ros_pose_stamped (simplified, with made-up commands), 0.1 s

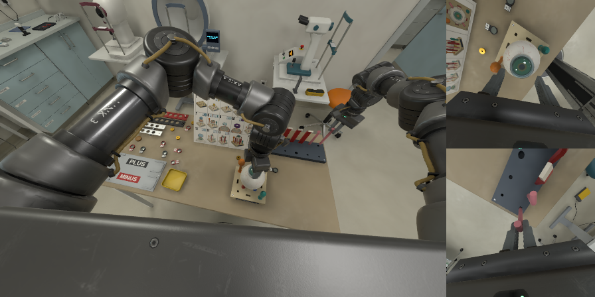R 637 -503 1012, 0 0 -100, 80 60 0, 11. L 379 -94 1061, -1 0 -100, -99 -15 1, 63. Base. Camera 121 3 1580, 54 4 -84, 7 -100 0
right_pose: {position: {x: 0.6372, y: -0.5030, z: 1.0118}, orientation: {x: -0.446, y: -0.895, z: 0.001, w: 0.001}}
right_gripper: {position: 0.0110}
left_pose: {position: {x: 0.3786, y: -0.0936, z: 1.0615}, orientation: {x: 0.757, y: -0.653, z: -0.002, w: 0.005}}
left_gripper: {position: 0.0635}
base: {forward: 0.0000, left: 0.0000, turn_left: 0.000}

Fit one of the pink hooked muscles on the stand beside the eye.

right_pose: {position: {x: 0.6172, y: -0.4789, z: 1.0683}, orientation: {x: -0.430, y: -0.903, z: 0.001, w: 0.001}}
right_gripper: {position: 0.0065}
left_pose: {position: {x: 0.3778, y: -0.0406, z: 1.0813}, orientation: {x: 0.757, y: -0.653, z: -0.002, w: 0.004}}
left_gripper: {position: 0.0641}
